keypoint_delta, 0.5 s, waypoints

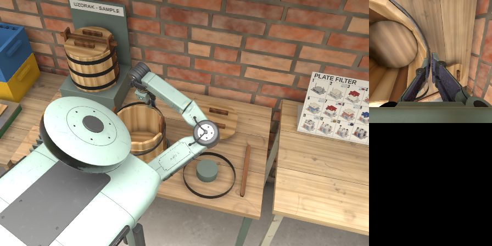R -119 1173 1140, 12 96 25, 42 -28 86, 5. Base. Camera 1423, 2 75 66, 100 -3 0

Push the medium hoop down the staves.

R499488494487509474513491528
